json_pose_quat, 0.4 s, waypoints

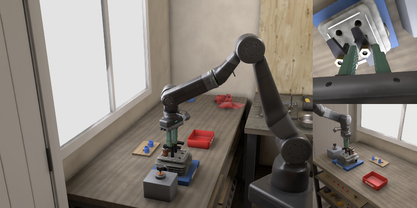R 439 323 163, 0 0 -100, -26 97 0, 26. Base. Camera -633 1105 785, 79 -52 -31, -56 -83 -4
{"arm": {"position": [0.439, 0.323, 0.163], "rotation": [0.001, 0.129, -0.992, 0.000], "gripper": 0.026}, "base": [0.000, 0.000, 0.000]}

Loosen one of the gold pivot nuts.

{"arm": {"rotation": [0.001, -0.305, -0.953, 0.001]}}
